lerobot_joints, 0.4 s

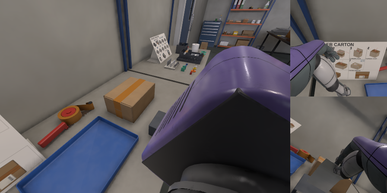R joints -43 -1 77 124 148 -56 -86, 134 -447 198, 75 1 -66, 66 1 75, 0, tips 15 41 123, 21 52 125, 4 52 125, -12 49 121. L joints 108 44 -38 88 74 -103 62, 566 214 385, -9 -50 -86, -93 -26 25, 79, tips 15 0 124, 21 -94 125, 4 -94 125, -12 -94 122. Torso joints 433. Base. Head -60 37. Camera 129 -75 510, 40 -69 -60, -87 -50 0
{"right_j1.pos": -42.6, "right_j2.pos": -1.4, "right_j3.pos": 76.5, "right_j4.pos": 124.0, "right_j5.pos": 148.3, "right_j6.pos": -56.0, "right_j7.pos": -85.9, "right_grip.pos": 0, "right_thumb_x.pos": 15.3, "right_thumb_y.pos": 40.9, "right_thumb_z.pos": 123.2, "right_index_x.pos": 21.0, "right_index_y.pos": 52.0, "right_index_z.pos": 124.6, "right_middle_x.pos": 3.7, "right_middle_y.pos": 52.2, "right_middle_z.pos": 124.8, "right_ring_x.pos": -12.5, "right_ring_y.pos": 49.4, "right_ring_z.pos": 121.0, "left_j1.pos": 107.8, "left_j2.pos": 44.1, "left_j3.pos": -37.8, "left_j4.pos": 88.2, "left_j5.pos": 74.1, "left_j6.pos": -103.2, "left_j7.pos": 62.0, "left_grip.pos": 82, "left_thumb_x.pos": 14.9, "left_thumb_y.pos": 0.3, "left_thumb_z.pos": 124.3, "left_index_x.pos": 20.6, "left_index_y.pos": -93.8, "left_index_z.pos": 125.4, "left_middle_x.pos": 4.1, "left_middle_y.pos": -94.0, "left_middle_z.pos": 125.1, "left_ring_x.pos": -12.2, "left_ring_y.pos": -94.4, "left_ring_z.pos": 121.5, "t1.pos": 433.5, "forward.pos": 0.0, "left.pos": 0.0, "turn_left.pos": 0.0, "pan.pos": -60.0, "tilt.pos": 37.1}

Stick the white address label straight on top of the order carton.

{"right_j1.pos": -40.8, "right_j2.pos": -0.8, "right_j3.pos": 85.9, "right_j4.pos": 127.6, "right_j5.pos": 146.7, "right_j6.pos": -56.9, "right_j7.pos": -74.5, "right_grip.pos": 0, "right_thumb_x.pos": 16.2, "right_thumb_y.pos": 51.4, "right_thumb_z.pos": 119.5, "right_index_x.pos": 20.3, "right_index_y.pos": 45.0, "right_index_z.pos": 121.9, "right_middle_x.pos": 4.1, "right_middle_y.pos": 49.7, "right_middle_z.pos": 123.4, "right_ring_x.pos": -11.7, "right_ring_y.pos": 48.6, "right_ring_z.pos": 121.0, "left_j1.pos": 108.1, "left_j2.pos": 44.1, "left_j3.pos": -37.8, "left_j4.pos": 88.1, "left_j5.pos": 74.2, "left_j6.pos": -103.3, "left_j7.pos": 62.0, "left_grip.pos": 83, "left_thumb_x.pos": 15.3, "left_thumb_y.pos": 1.2, "left_thumb_z.pos": 124.5, "left_index_x.pos": 20.7, "left_index_y.pos": -93.8, "left_index_z.pos": 125.4, "left_middle_x.pos": 4.1, "left_middle_y.pos": -93.6, "left_middle_z.pos": 125.2, "left_ring_x.pos": -12.1, "left_ring_y.pos": -94.0, "left_ring_z.pos": 121.5, "t1.pos": 432.5, "forward.pos": 0.0, "left.pos": -0.2, "turn_left.pos": 0.0, "pan.pos": -59.9, "tilt.pos": 37.2}
